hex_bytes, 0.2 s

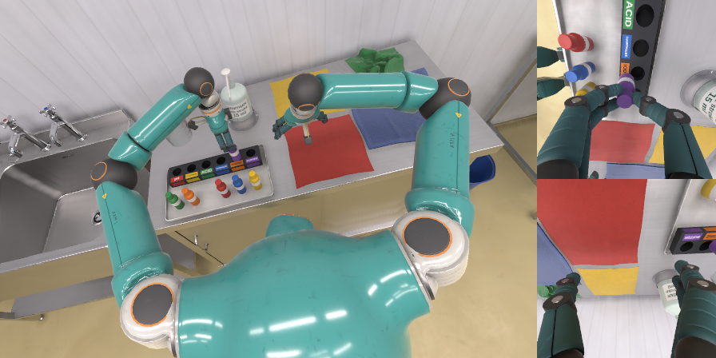R -11 586 523, -8 90 42, -98 0 -19, 126, tips 0 -75 146, 12 74 147, -12 74 147. L -239 620 521, 0 100 0, -20 0 98, 12, tips 0 15 145, 12 -13 146, -12 -15 147. Base. Camera 1665, -15 85 51, 98 18 0

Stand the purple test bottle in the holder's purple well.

8008008008008008000008008008008008008008008008006F7878815800800800FFF800800800800800800800800800800800800
